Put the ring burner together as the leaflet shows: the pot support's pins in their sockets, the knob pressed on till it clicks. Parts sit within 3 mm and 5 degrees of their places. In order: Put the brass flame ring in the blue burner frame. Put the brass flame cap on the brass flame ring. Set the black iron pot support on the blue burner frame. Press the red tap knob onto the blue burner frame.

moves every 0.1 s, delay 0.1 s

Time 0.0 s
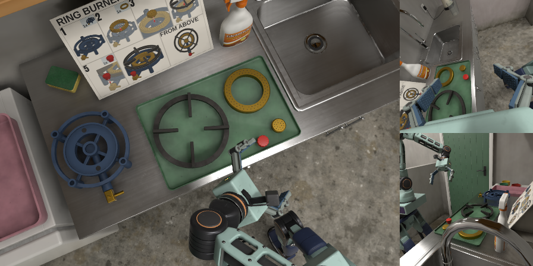C578 R543710269554567551556516419138e574627191

hold
B495501500
B483505500
B469509500
B461511500
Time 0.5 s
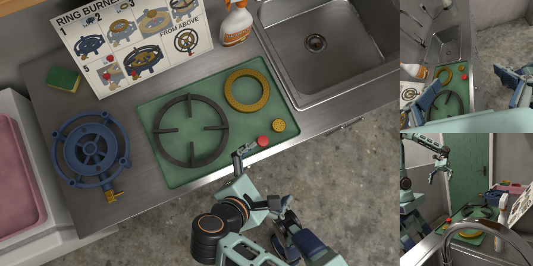C578 R545710264554567550556516419138e575627188

B464510500
B477507500
hold
hold
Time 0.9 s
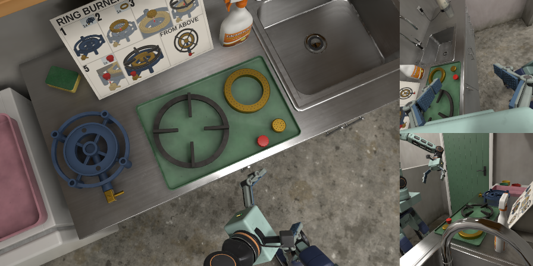C578 R549710250554567551556517419138e579627173

hold
hold
hold
hold
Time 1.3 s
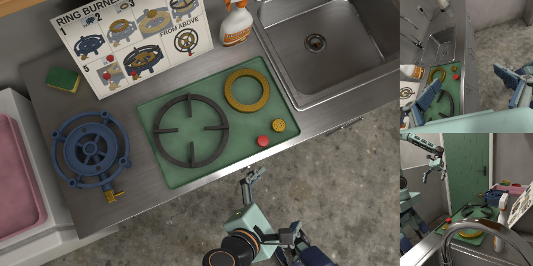C578 R549710251554567551556516419138e579627174

hold
R500499501
R500497505501499501500
R501495510502498502500
R501492516503498502500
R501489522505497503500
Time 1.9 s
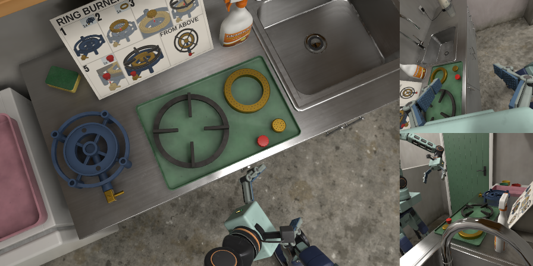C578 R549709254552567552557518420138e581627174

R502486528506496504500
R504485532506495504500
R505485537507495504500e519500512
R506485541507494504500e522501517
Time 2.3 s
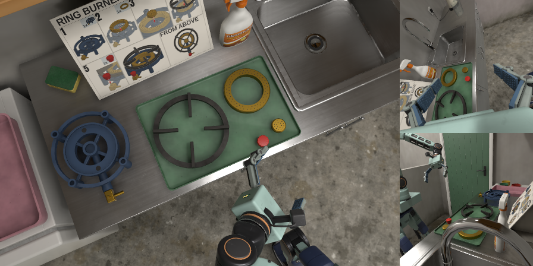C578 R550703265546566560560527425138e586626176

R507487546507492504500e523502521
R509490548507493503500e522503523
R508495549507492501500e520505527
R508502550506491500500e518507530
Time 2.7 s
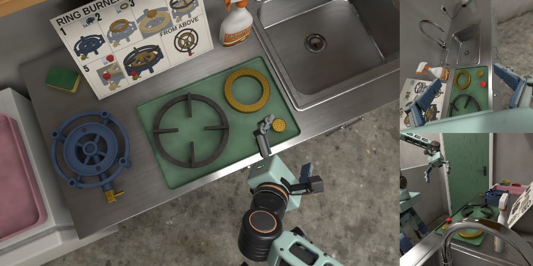C578 R554697284536561570565537434138e594627184

R509509550505491499500
R507515549504490498500
R505522546503490496500e507511532
R504529543502489494500e501512531
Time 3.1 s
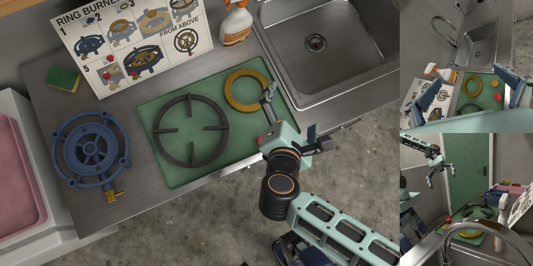C578 R557701306528556578574540446138e602631199

R501535539501488493500e498513531
R499540534500488492500e496515531
R498543528499488491500e493515529
R497545524498487490500e491515527
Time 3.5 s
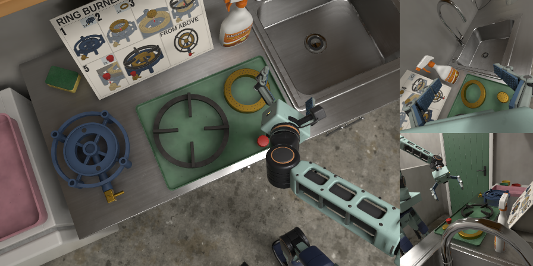C578 R558716324520553582585532459138e601637213

R496545519498487490500e489515525
R495544514497488490500e488515522
R496540510497489490500e488514519
R497536507497490491500e488512516
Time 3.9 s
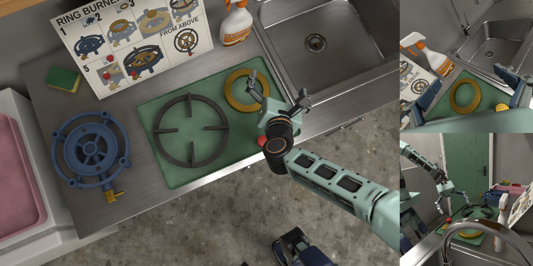C578 R557735333514553583595516474138e596644225

R497530504498491493500e489510512
R498524502498493494500e491508510
R499519501498495495500e493506507
R499512501499497497500e496504504
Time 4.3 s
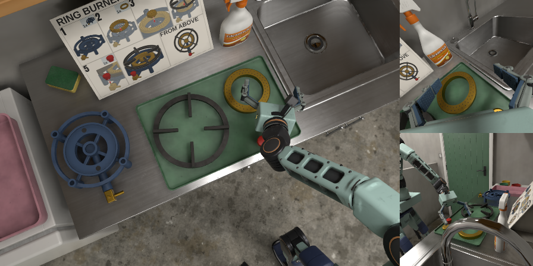C578 R556749335509555583599503487138e592649231

R500505500
R500501500
R500500500499500500500
hold
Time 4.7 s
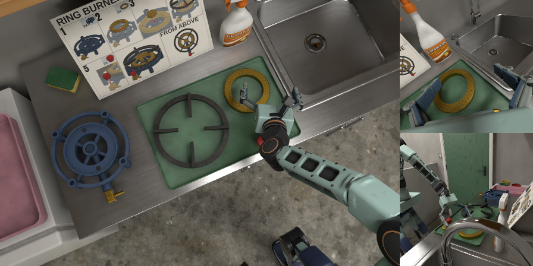C578 R555752336508555583599500490138e590650232

hold
R500503501500500500460
R500507501500500500460
R501509501500500500460
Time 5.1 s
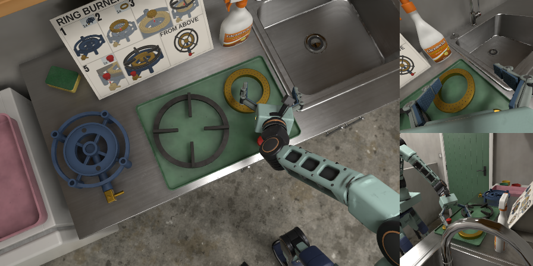C578 R555753336508556582599500490136e590650233

R501509501501500500460
R501509502501500500460
R501509502500500500460
R501509501500500500460
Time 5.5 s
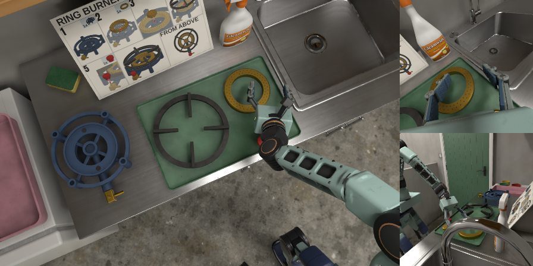C578 R556757336508555583599500490084e591653235

R500509501500500500468
R500511501
R500513501
R500514500
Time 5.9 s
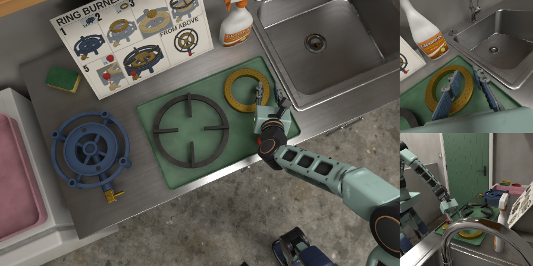C578 R556761337509556583599500490038e591656238

R500513500
R500508500
hold
hold
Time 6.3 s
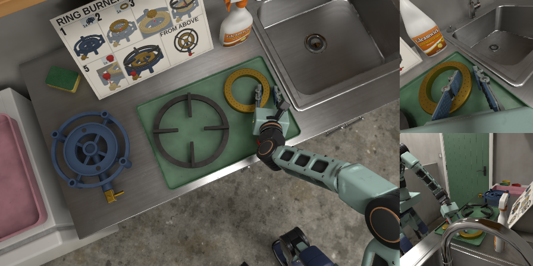C578 R556766337509555583599500490038e591659241

R500500500500500501471
hold
hold
hold
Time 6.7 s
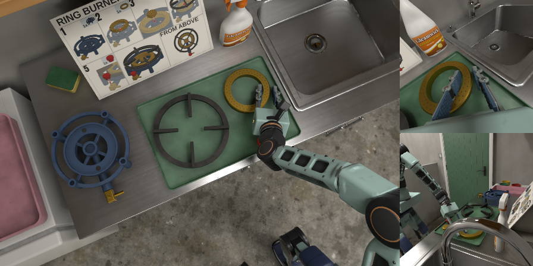C578 R556766337508555583599501490030e591659241

hold
hold
hold
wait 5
R500490501500500500500
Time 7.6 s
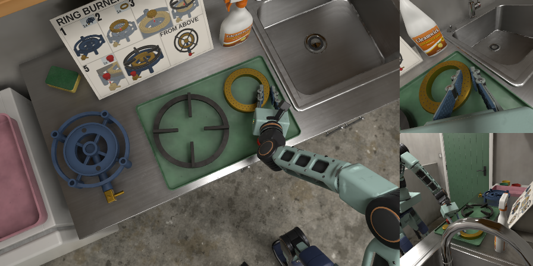C578 R556766337508555583600500490023e591659241

R497479500
R483470495500498500500
R468468490500495501500
R457474487501494501500
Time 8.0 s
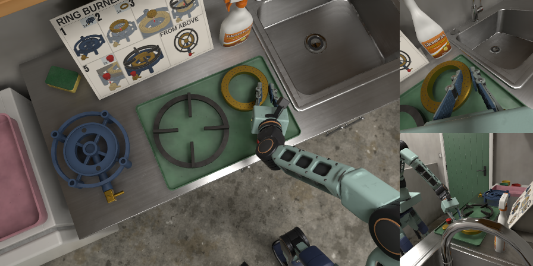C578 R553759337507556582600499491023e590655237

R453483486501493501500
R449489485501491501500
R448491484500491501500
R448493484500490501500
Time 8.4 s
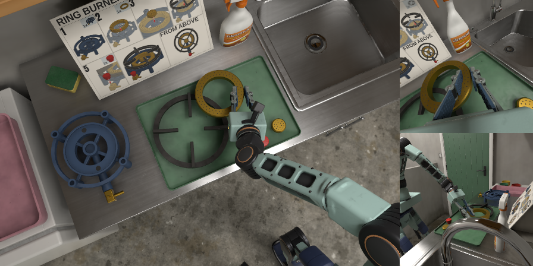C578 R530751330497556583600499504023e583651232

R448494484500489501500
R448495484500489501500
R449494484501489501500
R448494484501488502500
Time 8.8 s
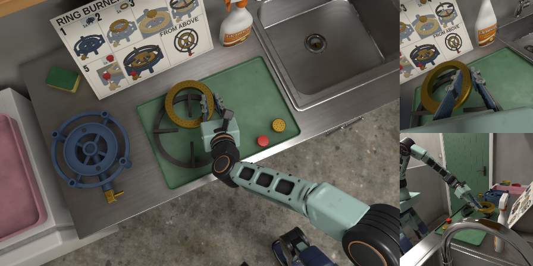C578 R507749323484556581598499520023e576651232

R448494483500488502500
R449494484500488501500e488507504
R449495484500488501500
R448494484500489502500
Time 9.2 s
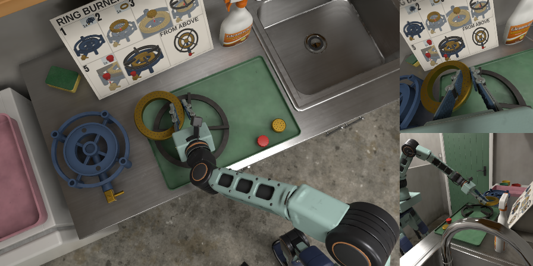C578 R487747317471556578594499535023e570654232

R449494484500489501500
R449494484500489501500
R449495484500490502500
R449496483500491502500
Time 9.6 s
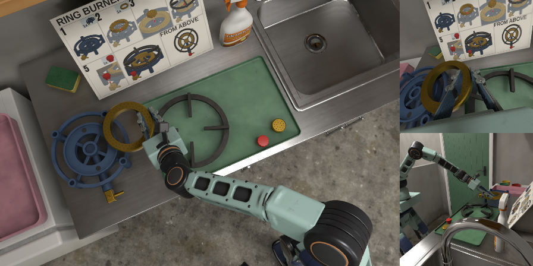C578 R461745309458556571586499552023e561658233

R449497484500491501500
R452500485500492501500
R459504487500494502500
R471507491500496502500
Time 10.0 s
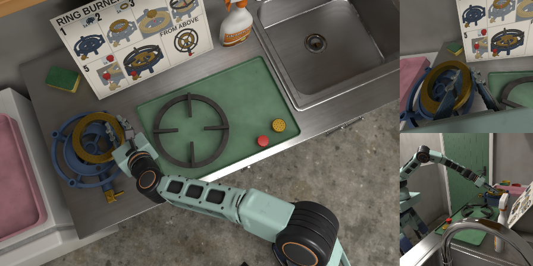C578 R439745303449556566579499562023e551665233

R482509494500497501500
R493508498
R499505500
R501501500
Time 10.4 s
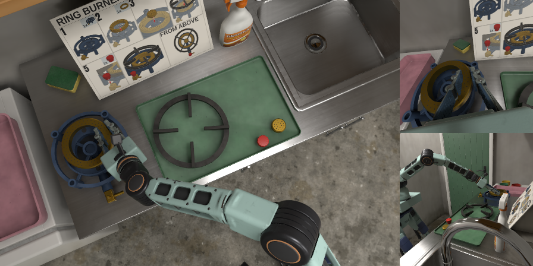C578 R432749301447555564577499564023e545670233

R501499499499500501500
hold
hold
R500499500499500501500
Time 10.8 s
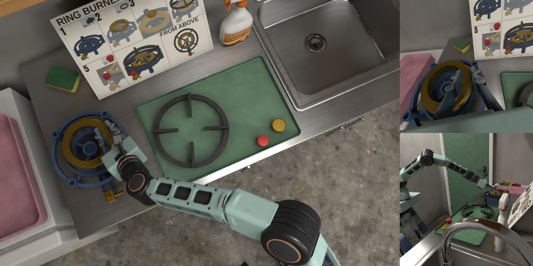C578 R432750300447556564576499564023e545671234

hold
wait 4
R500497499
hold
hold
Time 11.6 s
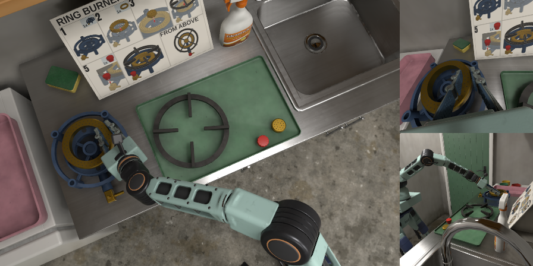C578 R432750300447556563576500564023e545671234

hold
R501501495498500502500
R502503490497500503500
R502505492497500502500
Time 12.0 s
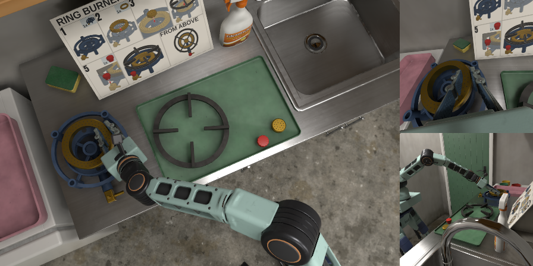C578 R432750300446556563576501564023e545670234

R501507497
R500509500499500501500
R500507500
R501503500
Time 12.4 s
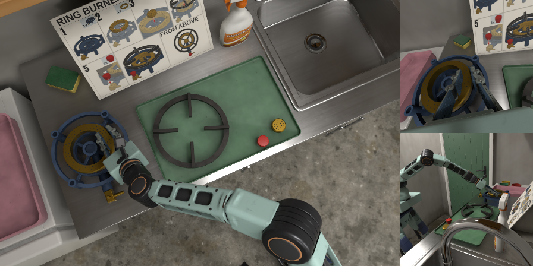C578 R432753298446557562576503564023e545671234

hold
hold
hold
R500499500500500500512
hold
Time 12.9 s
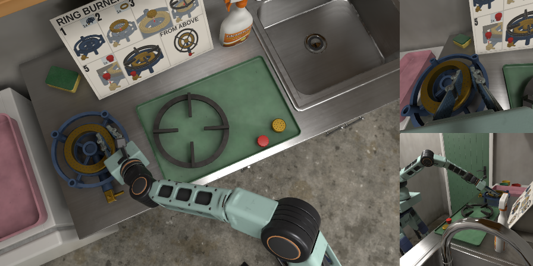C578 R433754298445557562576503564023e545672235

R501499500
hold
hold
hold
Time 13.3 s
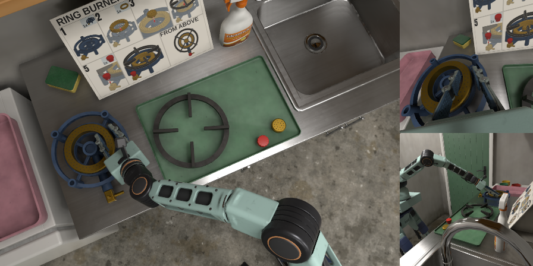C578 R433754298445557562576503564036e545671235

hold
hold
R500501500
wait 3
R500490500
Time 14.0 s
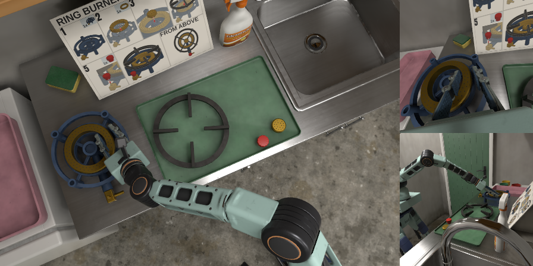C578 R433754298445557562576503565036e545672235

R503480500
R518477501500502500500
R535482503500505500503
R546488504500507500500
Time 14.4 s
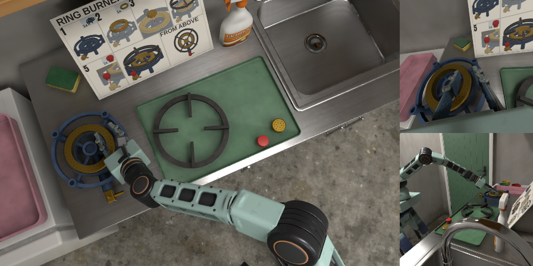C578 R436748298446557562577503564036e548667233

R551496503500508499505e528478497
R554501504500509499500
R554503505499510499503
R553503504499511499500
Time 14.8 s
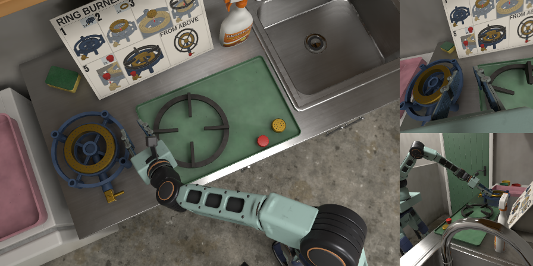C578 R458745299454557568584503554041e561656231

R554504504500513499503
R554504504500513499500
R554504504500513499503
R554504504499514499500
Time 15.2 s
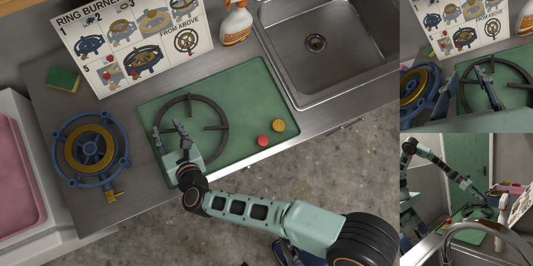C578 R478746301465557574591503541047e569649228

R555505504499514499503
R554504504500514499500
R554504504500514499504
R554504504500514498500
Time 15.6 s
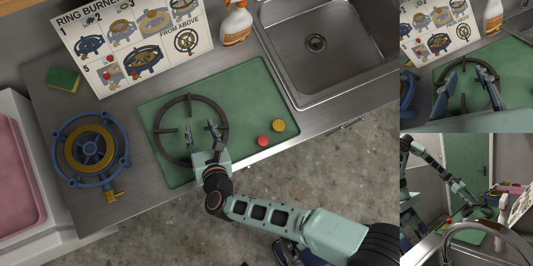C578 R505748302482557580598503520053e575645224

R554504504500513498503
R554504504499512499500
R554504504499512499500
R553504503500511499500e514496496
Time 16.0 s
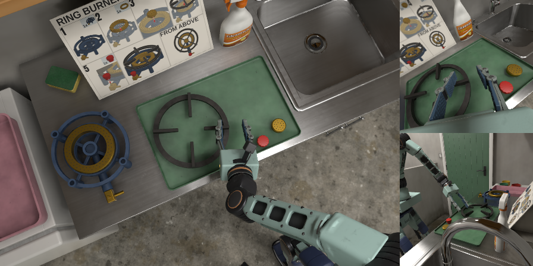C578 R529749304499558582600501501060e580641220

R552504504500510499500e515497497
R549504504500509500500
R544504503500508500500
R533504502500505499500
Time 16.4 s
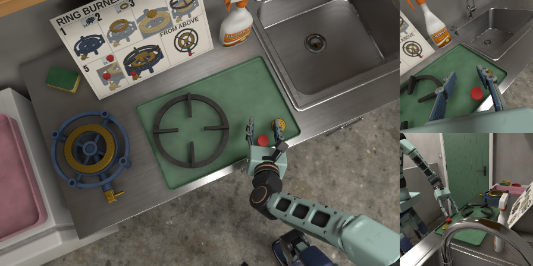C578 R552751305511558581599501486060e586639218

R523503501500503499500
R512503500
R506503500
hold
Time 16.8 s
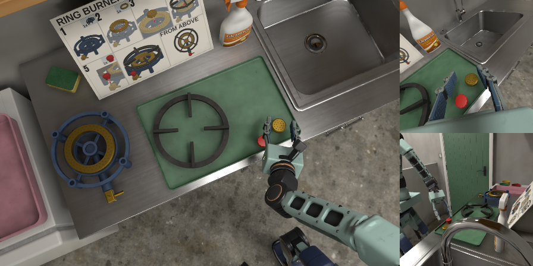C578 R563753306515558580598500481060e589639218

hold
R500500500
hold
R500502501
R501510503
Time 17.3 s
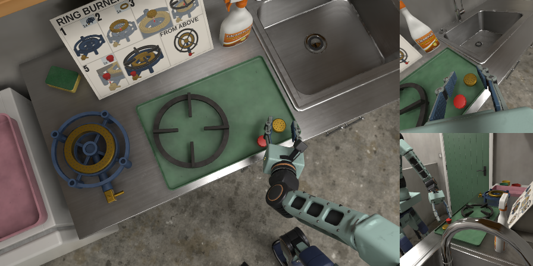C578 R563753306516558580598500481060e589639218

R502518506
R502522507
R501522504
R501519502
